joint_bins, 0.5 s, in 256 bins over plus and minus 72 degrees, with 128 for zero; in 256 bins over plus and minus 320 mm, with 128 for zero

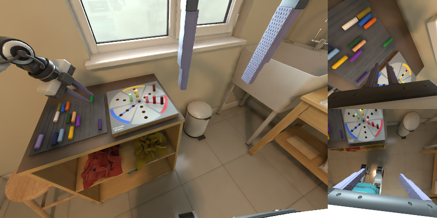R joints 148 35 -108 102 -42 98 -117, 343 -147 324, 0 0 -100, 0 -100 0, 128. L joints 95 50 -92 83 -88 68 -76, 617 265 101, 35 -22 -91, 87 -27 40, 24. Torso joints 259. Base. Camera 150 -12 450, 70 -10 -71, -15 -99 0

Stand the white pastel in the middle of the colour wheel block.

128 128 128 128 128 128 128 255 127 162 113 166 69 112 73 49 128 128 128 128
